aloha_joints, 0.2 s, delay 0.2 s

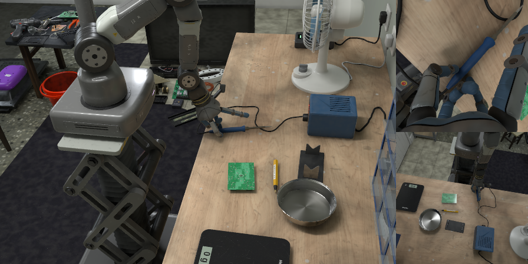R joints -24 53 132 8 -28 92, 331 119 13, 36 9 -93, 23 -97 0, 23, tips 0 -17 122, 100 0 104, 0 20 123, 17 0 79. Torso joints 291. Camera 557 -977 902, -21 75 -62, 98 21 -7
[-0.411, 0.930, 2.308, 0.145, -0.481, 1.607, 0.18, 0.000, -0.017, 0.122, 0.100, 0.000, 0.104, 0.000, 0.020, 0.123, 0.017, 0.000, 0.079, 0.291]

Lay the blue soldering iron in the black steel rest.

[-0.409, 0.923, 2.312, 0.143, -0.478, 1.607, 0.21, 0.000, -0.020, 0.123, 0.101, 0.000, 0.104, 0.000, 0.020, 0.123, 0.017, 0.000, 0.080, 0.291]
